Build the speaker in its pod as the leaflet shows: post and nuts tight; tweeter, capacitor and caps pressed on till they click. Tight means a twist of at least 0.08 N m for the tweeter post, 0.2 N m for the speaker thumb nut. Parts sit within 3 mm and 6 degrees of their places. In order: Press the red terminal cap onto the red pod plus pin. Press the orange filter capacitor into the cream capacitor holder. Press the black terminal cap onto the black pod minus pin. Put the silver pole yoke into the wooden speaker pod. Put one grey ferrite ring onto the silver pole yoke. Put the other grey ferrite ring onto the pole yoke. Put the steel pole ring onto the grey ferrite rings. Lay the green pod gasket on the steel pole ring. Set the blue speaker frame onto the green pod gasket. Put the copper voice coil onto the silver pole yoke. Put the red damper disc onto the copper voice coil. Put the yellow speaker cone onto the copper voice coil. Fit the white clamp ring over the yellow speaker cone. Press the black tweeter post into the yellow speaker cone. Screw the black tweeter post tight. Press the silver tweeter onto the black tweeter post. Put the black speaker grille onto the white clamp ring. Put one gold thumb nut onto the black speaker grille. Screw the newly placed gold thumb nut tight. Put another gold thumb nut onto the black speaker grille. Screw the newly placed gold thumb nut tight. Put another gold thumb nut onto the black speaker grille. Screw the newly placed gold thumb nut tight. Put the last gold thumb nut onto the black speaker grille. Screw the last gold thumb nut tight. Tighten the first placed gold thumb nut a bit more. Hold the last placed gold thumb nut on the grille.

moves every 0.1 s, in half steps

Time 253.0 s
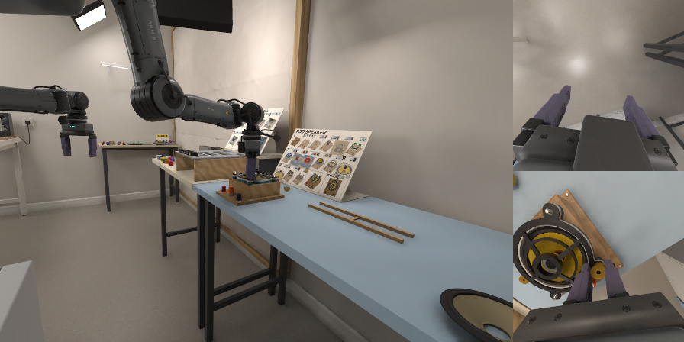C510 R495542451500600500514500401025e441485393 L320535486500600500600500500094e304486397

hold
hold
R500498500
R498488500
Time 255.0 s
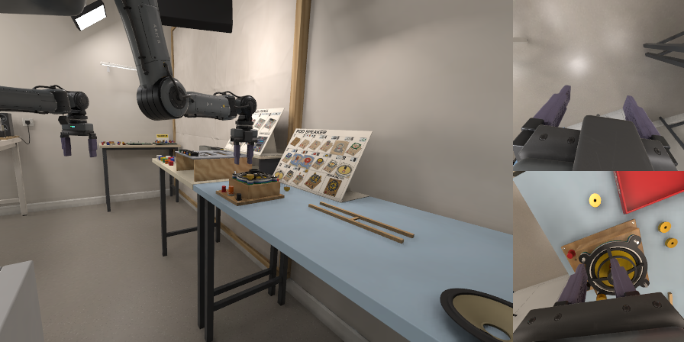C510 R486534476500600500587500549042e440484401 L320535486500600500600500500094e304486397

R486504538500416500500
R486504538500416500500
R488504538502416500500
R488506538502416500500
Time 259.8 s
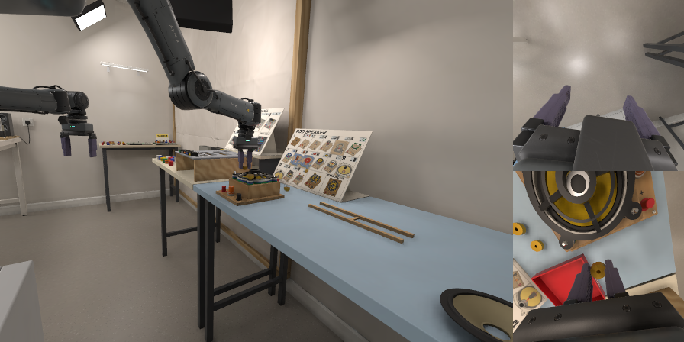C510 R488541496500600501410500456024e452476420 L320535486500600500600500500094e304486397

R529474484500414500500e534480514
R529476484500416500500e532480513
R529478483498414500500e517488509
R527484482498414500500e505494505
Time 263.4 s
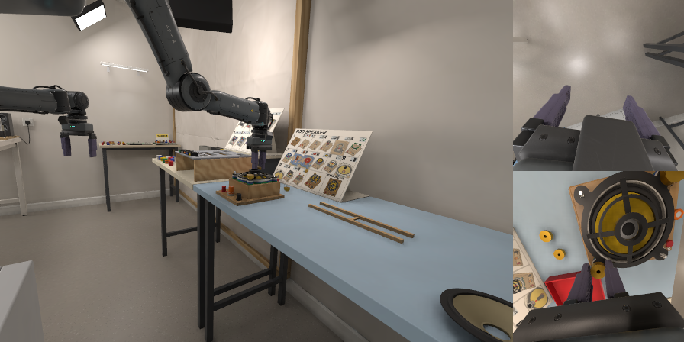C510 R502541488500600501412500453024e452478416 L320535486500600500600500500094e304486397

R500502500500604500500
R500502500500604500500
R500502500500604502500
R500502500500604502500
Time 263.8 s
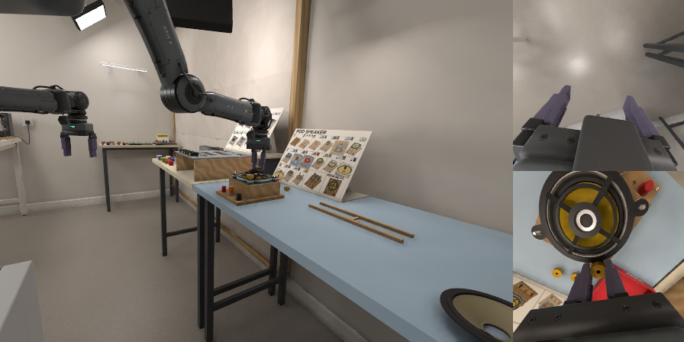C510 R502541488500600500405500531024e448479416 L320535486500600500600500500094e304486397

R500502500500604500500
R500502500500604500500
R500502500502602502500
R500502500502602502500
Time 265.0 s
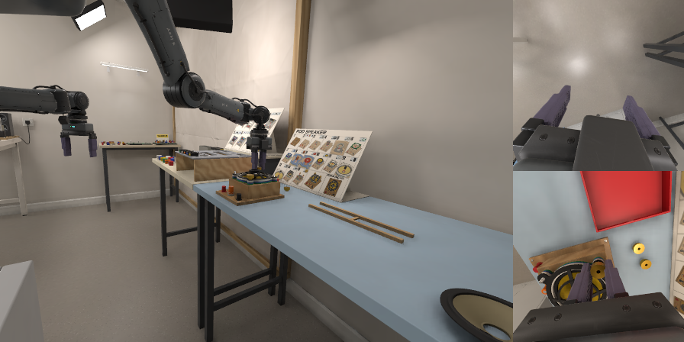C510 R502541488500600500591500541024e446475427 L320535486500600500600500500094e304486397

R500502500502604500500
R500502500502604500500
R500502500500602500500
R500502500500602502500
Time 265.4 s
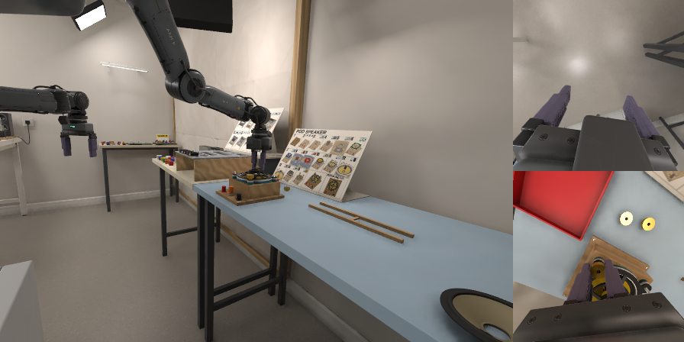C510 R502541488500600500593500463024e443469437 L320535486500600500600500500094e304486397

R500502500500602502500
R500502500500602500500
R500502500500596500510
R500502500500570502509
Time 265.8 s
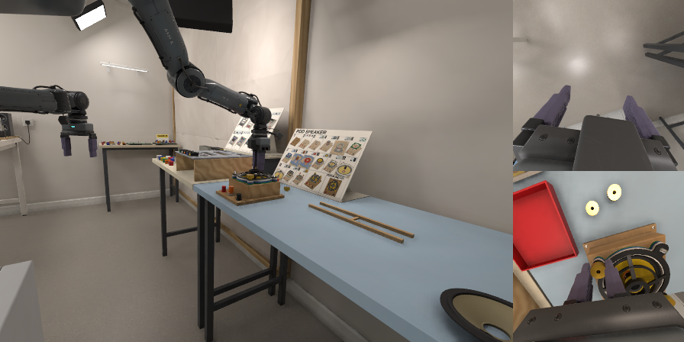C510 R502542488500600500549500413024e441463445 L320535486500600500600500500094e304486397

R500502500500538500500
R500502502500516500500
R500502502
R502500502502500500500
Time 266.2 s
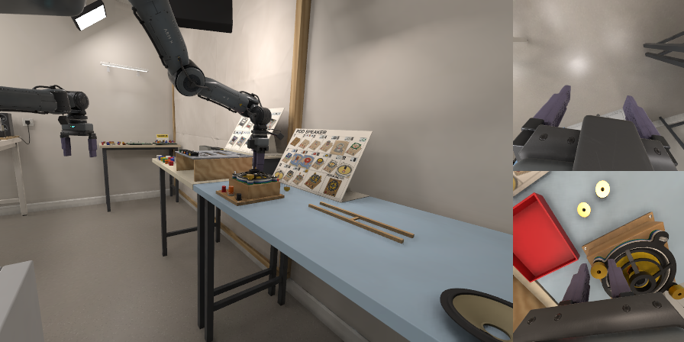C510 R502542488500600500532500405033e441461447 L320535486500600500600500500094e304486397

R500500500
hold
hold
hold
R502500500500454500500e505514485
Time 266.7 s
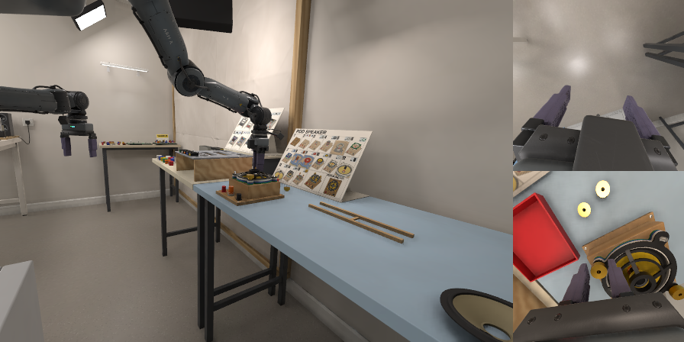C510 R502542488500600501532501405033e441462447 L320535486500600500600500500094e304486397

R502500500500408500500
R500500498500396498500
R500500500500396498500e508526465
R500500500500396500500
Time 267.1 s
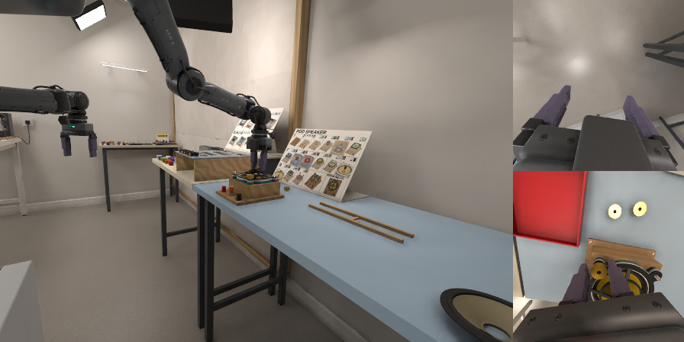C510 R502542489500600500588500453033e443467440 L320535486500600500600500500094e304486397

R500500498500396500500
R502500500502394500500
R500502500502394500500
R500500500500396500500
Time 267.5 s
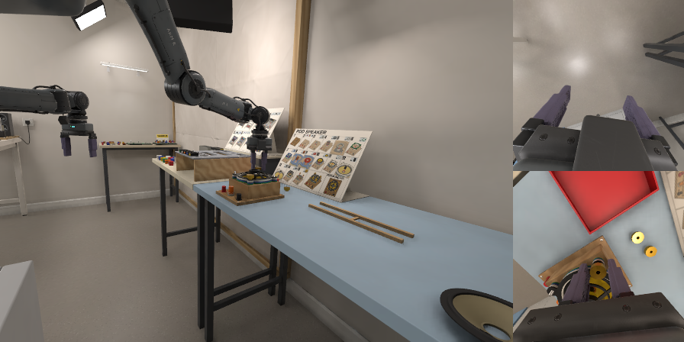C510 R502542489500600500594500533033e445472432 L320535486500600500600500500094e304486397

R500500500500396500500
R502500500502396500500
R500500500502396500500
R500500500502396500500
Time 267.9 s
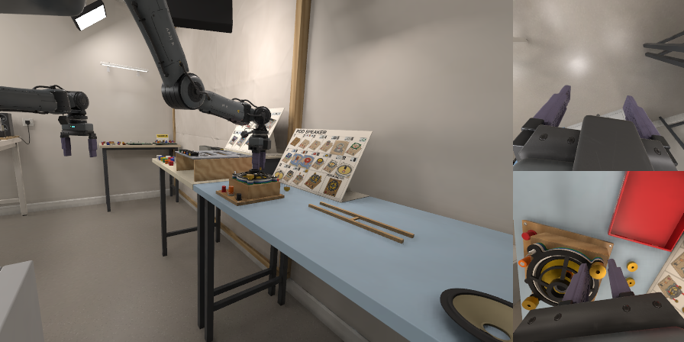C510 R502542488500600500541500591033e446476424 L320535486500600500600500500094e304486397

R500500500500396500500
R500500500500396500500
R500500500502396500500
R500500500502396500500
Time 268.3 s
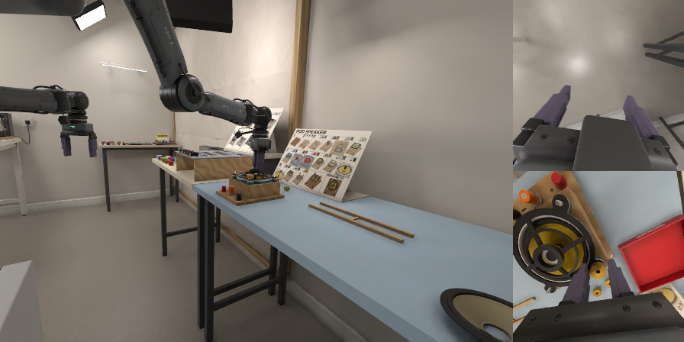C510 R502542488500600500461500592033e446478419 L320535486500600500600500500094e304486397

R500500500502396500500
R500500500500396500500
R500500500500396500500
R500500500502396500500
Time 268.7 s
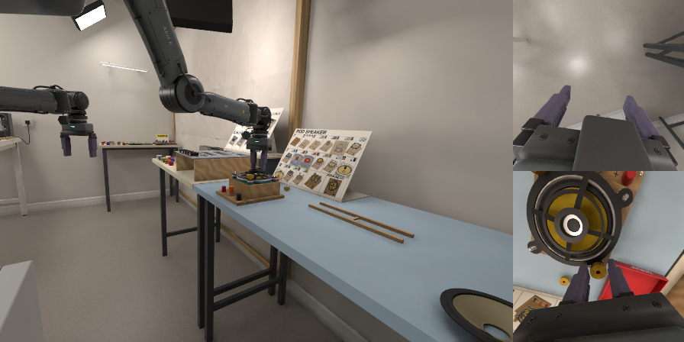C510 R502542488500600500406500535033e447479417 L320535486500600500600500500094e304486397

R500500500502396500500
R502500500500396500500
R502500502500396500500
R500500502500396500500
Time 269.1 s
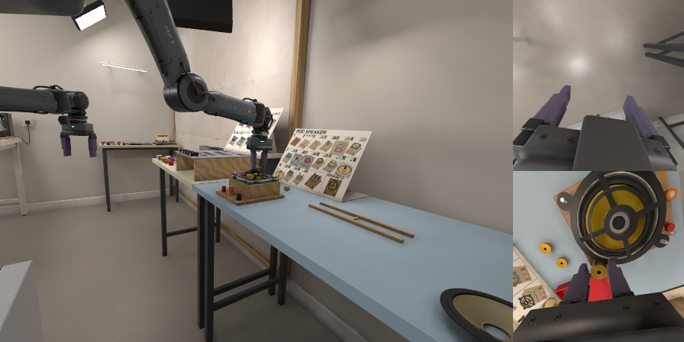C510 R502542489500600500411500455033e450478416 L320535486500600500600500500094e304486397

R500500500502394500500
R500500498502394500500
R500500500500396500500
R500500500500396500500
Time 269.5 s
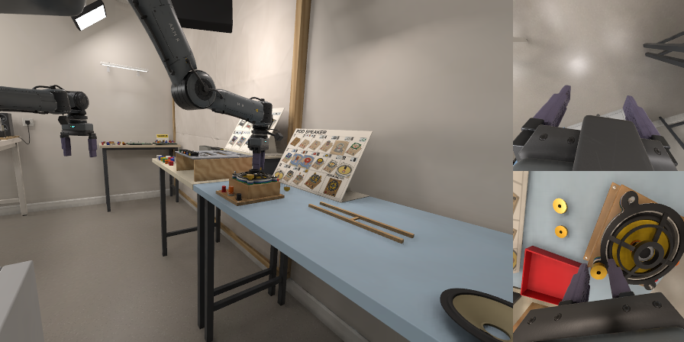C510 R502542488500600500472500404033e456476417 L320535486500600500600500500094e304486397

R500498500500396500500
R500498500500396500500
R500500502502396500500
R500500500500396500500
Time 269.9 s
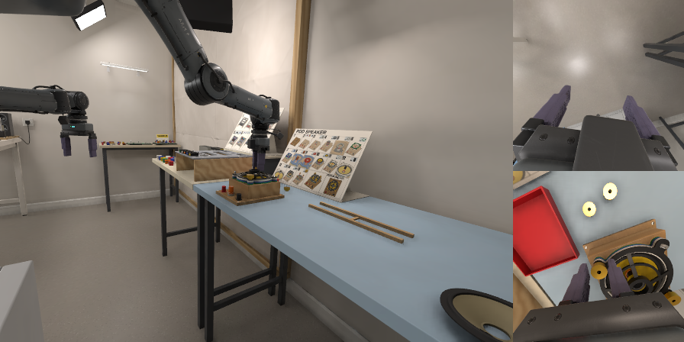C510 R502542489500600501551500414033e465471418 L320535486500600500600500500094e304486397

R500500498500398500500
R500500500500396502500
R500500500500402500467e532476501
R502498500500430500500
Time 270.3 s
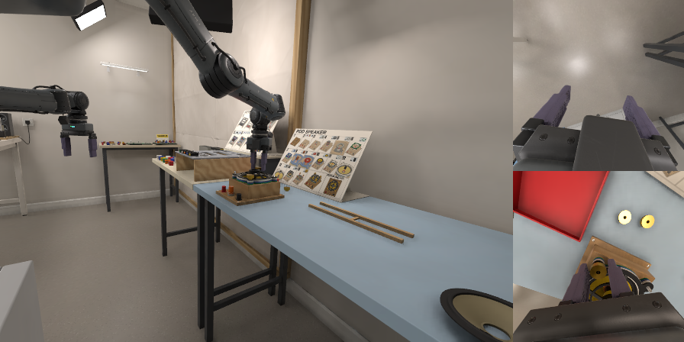C510 R502542488500600500595500468033e474465418 L320535486500600500600500500094e304486397

R500500500500460502500
hold
R500500500500496500500
hold
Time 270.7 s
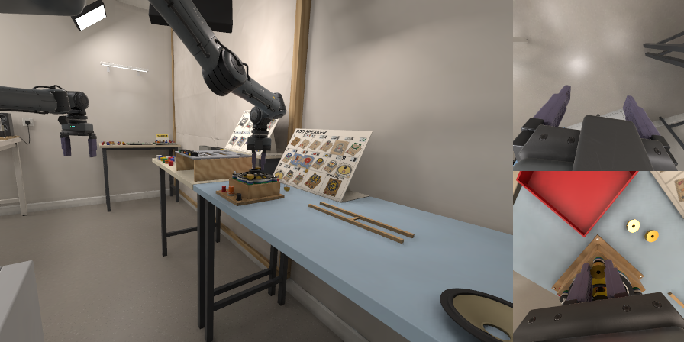C510 R502542488500600500600500495025e476464419 L320535486500600500600500500094e304486397

hold
hold
hold
R502500500500546500500e484514497
R502500500500592500500
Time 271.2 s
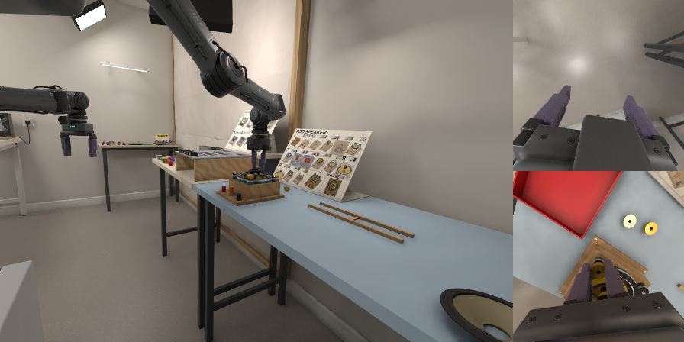C510 R502542488500600500596500471025e474465419 L320535486500600500600500500094e304486397

R500500500500606500500
R500500500500606500500e460526499
R500500500500606500500
R500500500500606500500
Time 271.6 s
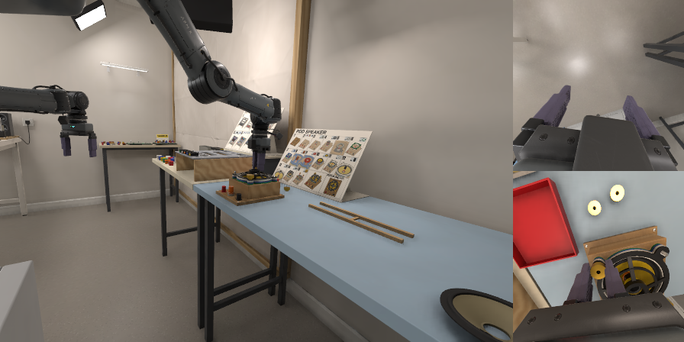C510 R502542488500600501543500410025e466470418 L320535486500600500600500500094e304486397

R500500500500604502500
R500500500500604502500
R500500500500606500500e458522495
R500500500500606500500
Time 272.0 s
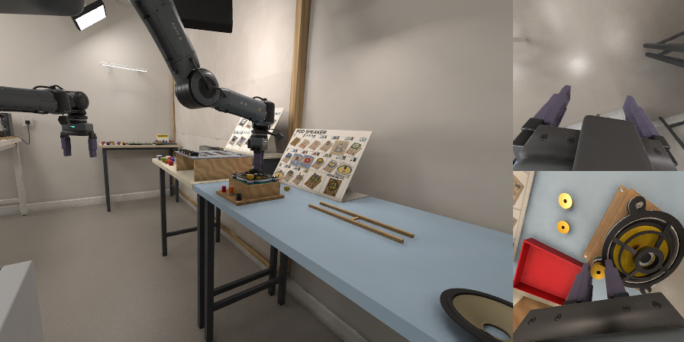C510 R502542488500600500464500407025e457475417 L320535486500600500600500500094e304486397

R500500500500604502500
R500500502500604502500
R500500502500606500500
R500500502500604500500
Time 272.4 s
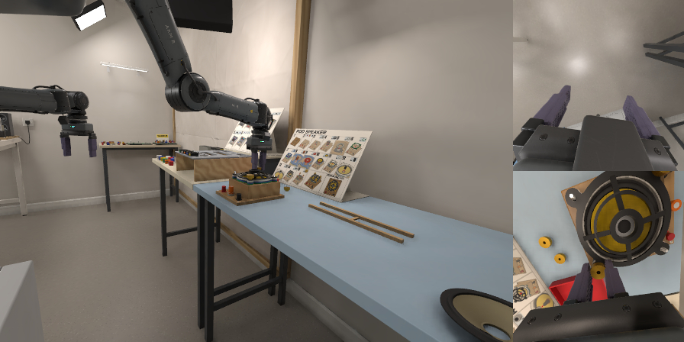C510 R502542488500600500407500463024e451478416 L320535486500600500600500500094e304486397

R500500502500604500500
R500500502500606500500
R500500502500604500500
R502500502500604500500
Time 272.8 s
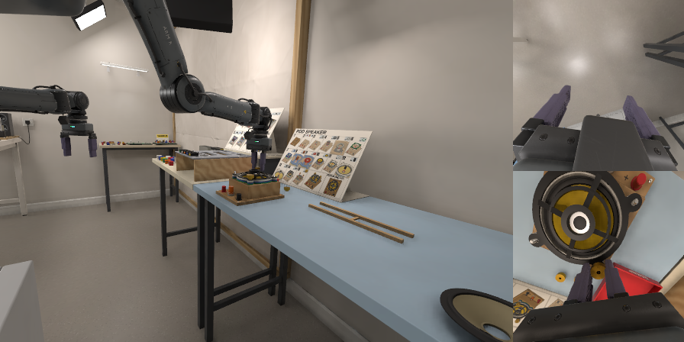C510 R502542488500600500409500542024e448479416 L320535486500600500600500500094e304486397

R502500502500604500500
R502500502502604500500
R502500502502606500500
R502500502500606500500
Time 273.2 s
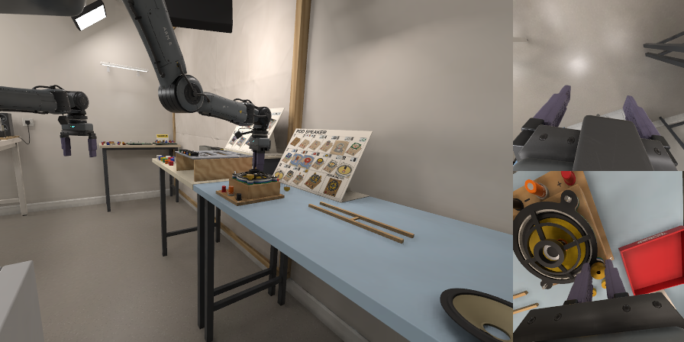C510 R502542488500600500469500595024e446479418 L320535486500600500600500500094e304486397

R502500500500604502500
R502500500500604500500
R502500500500604500500
R502500500500604500500
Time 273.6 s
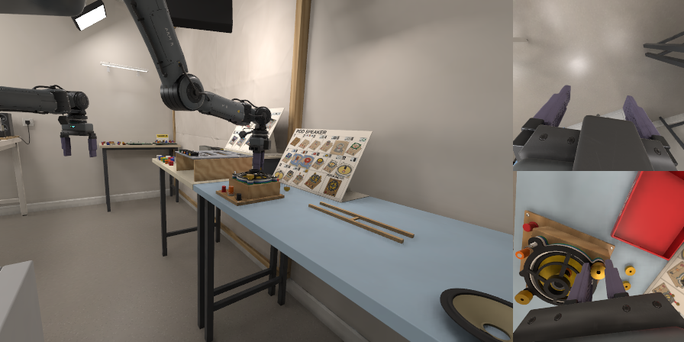C510 R502542488500600500548500588024e446477422 L320535486500600500600500500094e304486397

R502500500500604500500
R502500500500604500500
R502500500500606500500
R502500500500606500500
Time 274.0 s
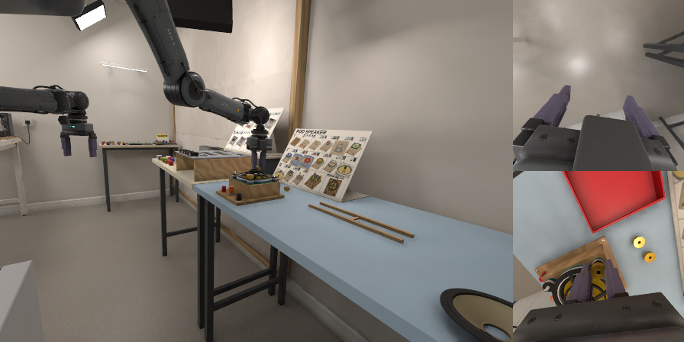C510 R502542488500600500597500524024e445473430 L320535486500600500600500500094e304486397

R500500500500604500500
R500500500500604500500
R500500500500604500500
R500500500500604502500
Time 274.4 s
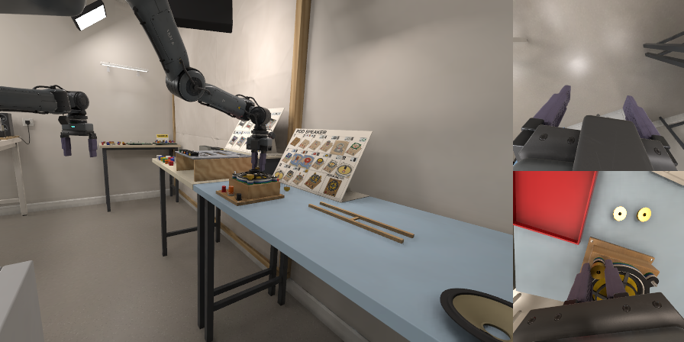C510 R502542488500600500589500455024e443467440 L320535486500600500600500500094e304486397

R500500500500604502500
R500500500500598500510
R500500500500570500509
R498500500500540502500
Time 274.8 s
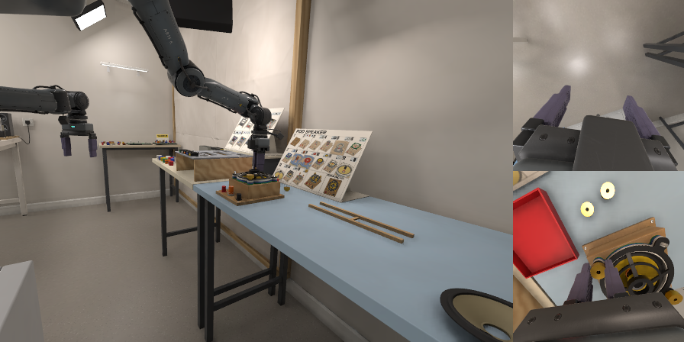C510 R502542488500600500536500407028e441462446 L320535486500600500600500500094e304486397

R498500500500516500500
R502500502500504500500
hold
hold
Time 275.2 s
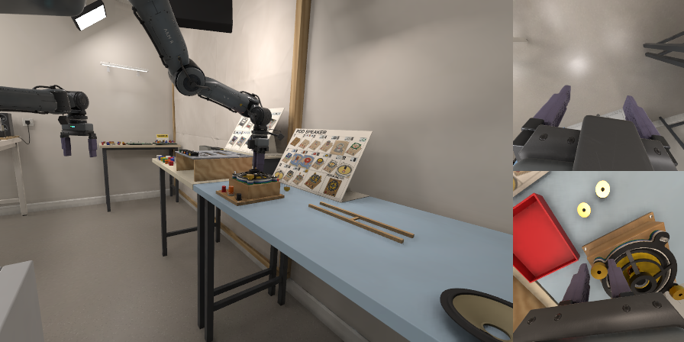C510 R502542489500600500532500405033e441461447 L320535486500600500600500500094e304486397

hold
hold
R500500498502454500500e501518482
R500500498502408498500
R500502498500396498500
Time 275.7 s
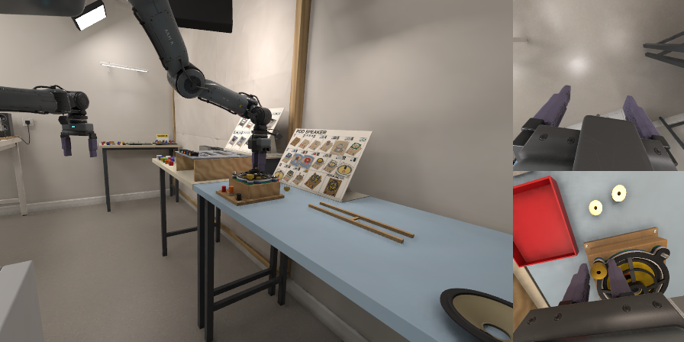C510 R502542488500600501554501416033e441464444 L320535486500600500600500500094e304486397

R500500502500396500500e512524465
R502498502500394500500
R500500498500394500500
R500500498502396500500
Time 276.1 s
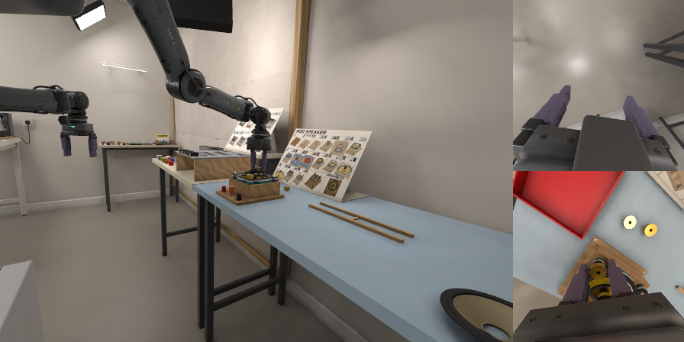C510 R502542488500600500600500493033e444470436 L320535486500600500600500500094e304486397

R500502500502396500500
R500502500500396500500
R500500500500396500500
R500498500502396500500
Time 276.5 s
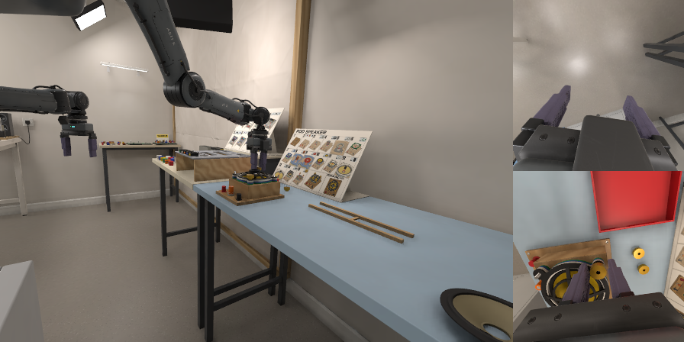C510 R502542488500600500580500560033e446475427 L320535486500600500600500500094e304486397

R500500500502396500500
R500500500502396500500
R500500500502396500500
R500500500502396500500
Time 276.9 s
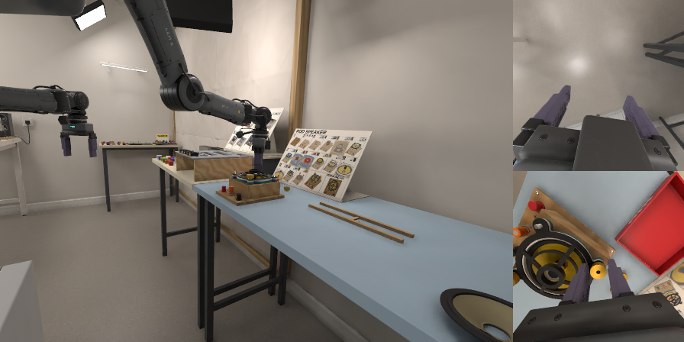C510 R502542488500600500501500600033e446478421 L320535486500600500600500500094e304486397

R500500500500396500500
R500500500500396498500
R500500500502396500500
R500502500502394500500
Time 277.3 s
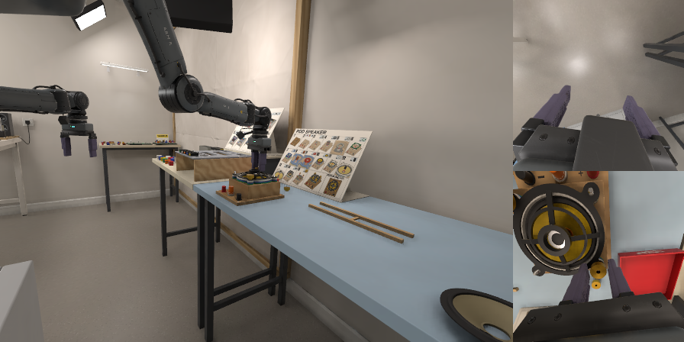C510 R502542488500600500428500569033e447479417 L320535486500600500600500500094e304486397

R500500500500396500500
R500498500500396500500
R502500502500394500500
R502500500500396500500
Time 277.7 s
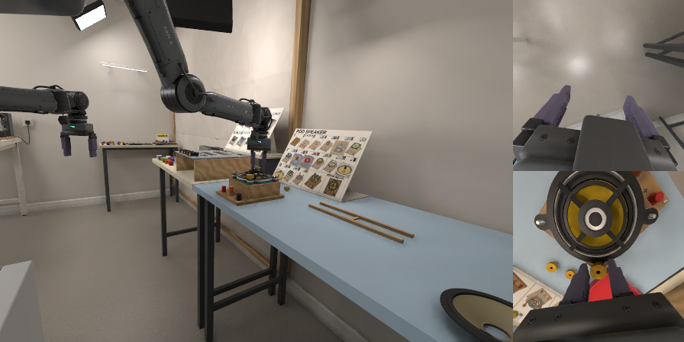C510 R502542488500600500400500494033e449479416 L320535486500600500600500500094e304486397

R500500500502396500500
R498500500502396500500
R500500500500396500500
R502498502500396500500
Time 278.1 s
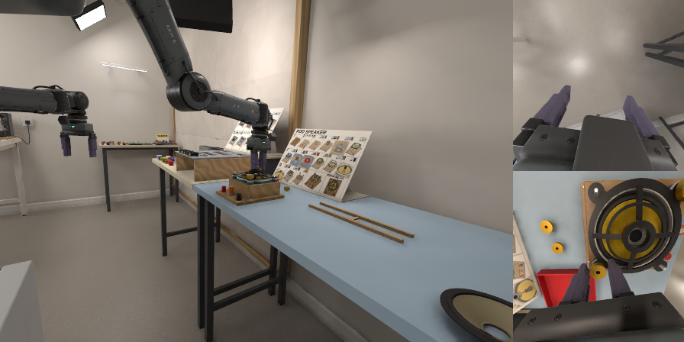C510 R502542488500600500436500423033e453477416 L320535486500600500600500500094e304486397

R500500502500396500500
R500500500500396500500
R500500498500396500500
R500500500500396500500
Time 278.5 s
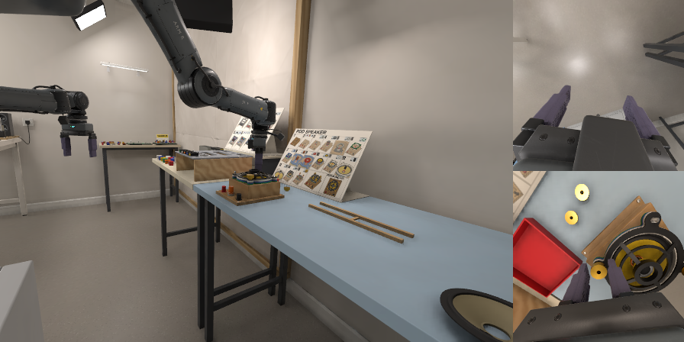C510 R502542488501600500512500401033e460474418 L320535486500600500600500500094e304486397

R500500500500396500500
R502498500500396502500
R502498500500396502500
R500500500500396500500
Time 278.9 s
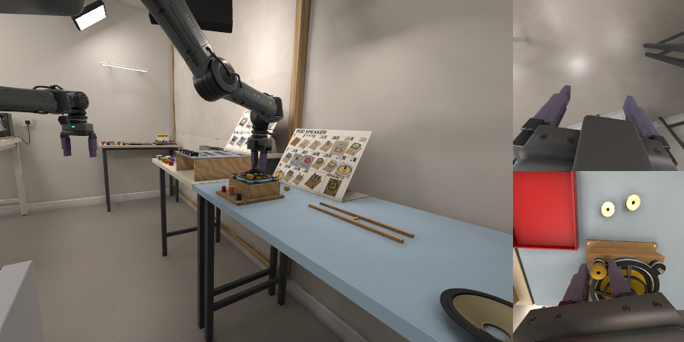C510 R502542489500600500581500441033e471467418 L320535486500600500600500500094e304486397

R500500500502402500467e529480499
R500500500502430502500
R498500500500460500500
R500500500500482500500
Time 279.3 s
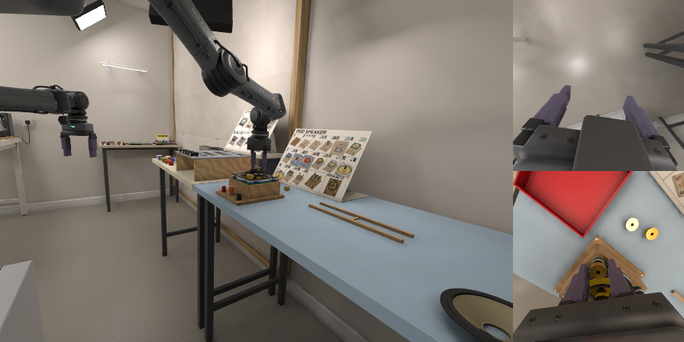C510 R502542488500600501600500492033e475464418 L320535486500600500600500500094e304486397

hold
hold
hold
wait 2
R502500500500546500500
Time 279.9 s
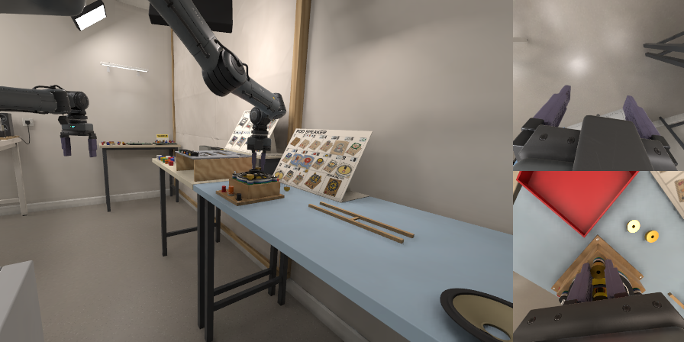C510 R502542488500600501599500490025e475464418 L320535486500600500600500500094e304486397

R502500500500592500500e471522501
R500500500500606500500
R500500500500606502500
R500500500500606502500e459524501
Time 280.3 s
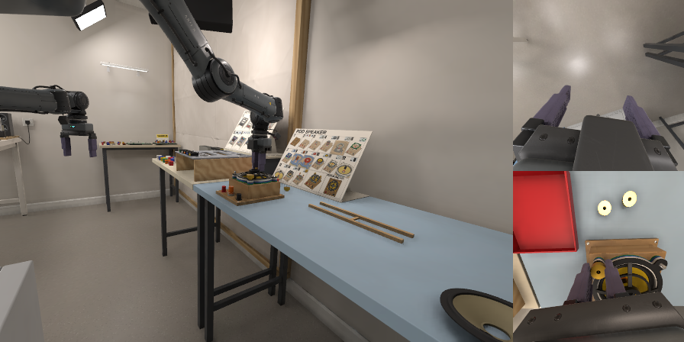C510 R502542488500600500561500421025e469469418 L320535486500600500600500500094e304486397

R500500502500606500500
R500500500500604500500
R500500500500604502500
R500500500500606502500
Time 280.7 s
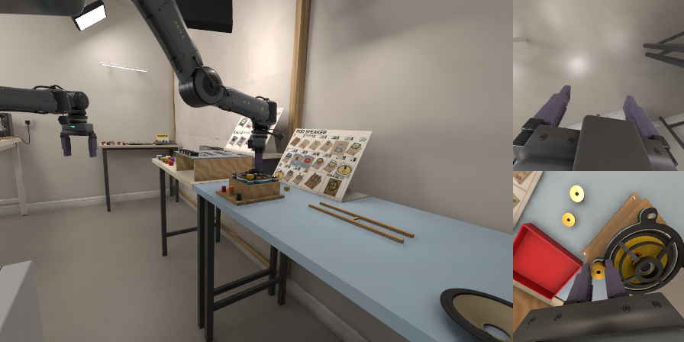C510 R502542488500600500484500401025e460474418 L320535486500600500600500500094e304486397

R500500500500606500500
R500500500500606500500
R500500502500606500500
R500502502500604500500
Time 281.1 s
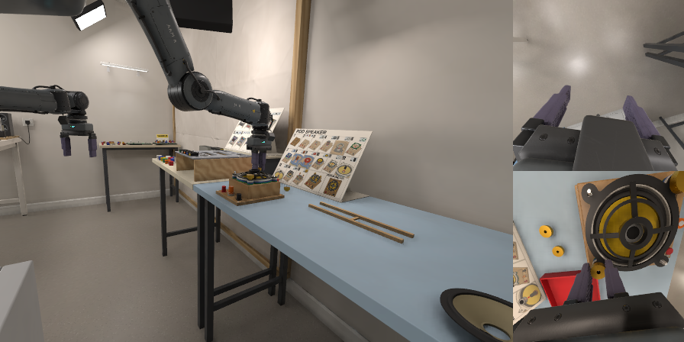C510 R502542488500600500417500445024e453477416 L320535486500600500600500500094e304486397

R500502502500604500500
R500502502500604502500
R500502502502604502500
R500502502502606500500
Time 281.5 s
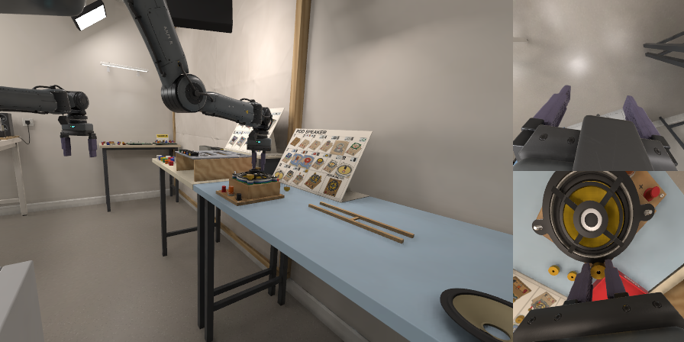C510 R502542488500600500403500523024e449479416 L320535486500600500600500500094e304486397

R502500502500606500500
R502502502500604500500
R502502502500604500500
R502502502500606500500
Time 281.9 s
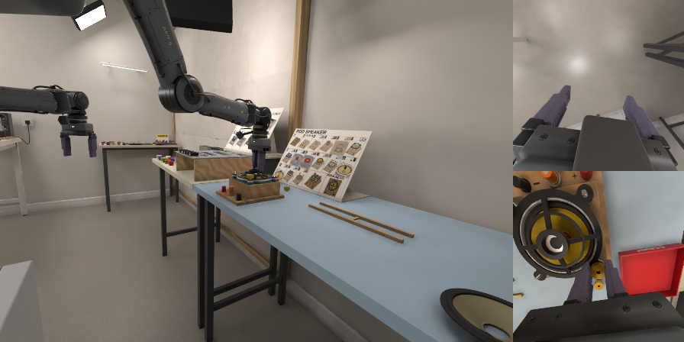C510 R502542488500600500450500587024e447479417 L320535486500600500600500500094e304486397

R502500502500606500500
R502500500500604500500
R502502500500604500500
R502500500500604500500
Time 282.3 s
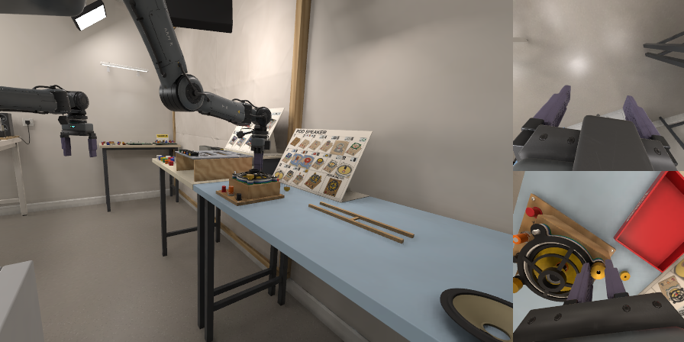C510 R502542488500600500529500596024e446478421 L320535486500600500600500500094e304486397

R502500500500604500500
R502500500500606500500
R502500500500606500500
R502500500500604500500
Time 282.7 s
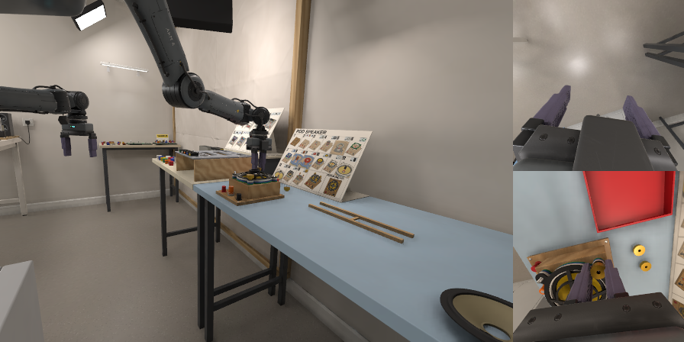C510 R502542488500600500590500544024e445475427 L320535486500600500600500500094e304486397

R502500500500604500500
R500500500500604502500
R500500500500604502500
R500500500500604500500
